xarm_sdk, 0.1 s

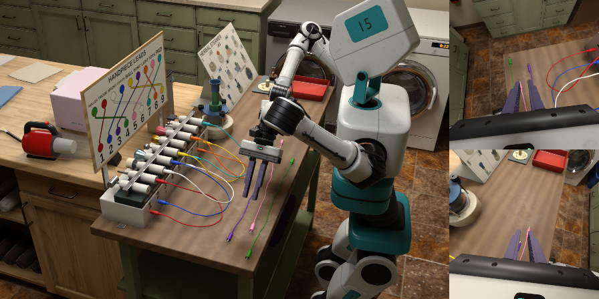R 369 -236 106, 7 -57 -82, -100 -10 -2, 21. L 382 224 112, 11 56 -82, 99 -17 1, 21. Base. Camera 140 1474 1119, 21 -81 -55, -97 -25 0
right.set_servo_cartesian([369.3, -236.3, 105.9, -178.8, -35.0, -85.1])
right.set_gripper_position(138)
left.set_servo_cartesian([381.7, 223.9, 112.4, 179.1, -34.8, 80.8])
left.set_gripper_position(138)
base.move(0.0, 0.0, 0.0)

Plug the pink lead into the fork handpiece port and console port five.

right.set_servo_cartesian([355.6, -250.1, 82.8, -179.7, -35.1, -90.2])
left.set_servo_cartesian([367.6, 232.6, 84.0, 179.8, -35.0, 86.0])
base.move(0.1, 0.0, 0.0)
